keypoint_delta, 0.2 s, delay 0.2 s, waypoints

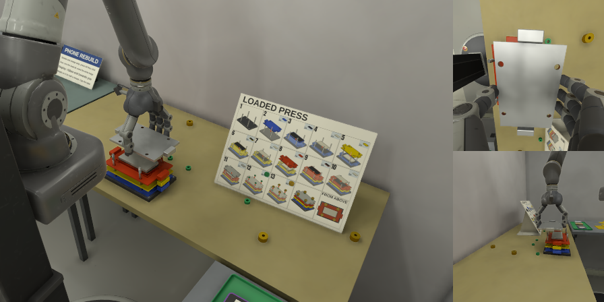R -209 653 951, 0 100 0, 54 0 84, 113, tips 0 -70 177, 30 66 178, 0 66 178, -30 66 178. Base. Camera 794, 4 58 81, 100 -7 0

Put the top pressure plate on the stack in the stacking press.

R495500490507500513493500487t500534499i500482500m500481500r500482500 B500500500
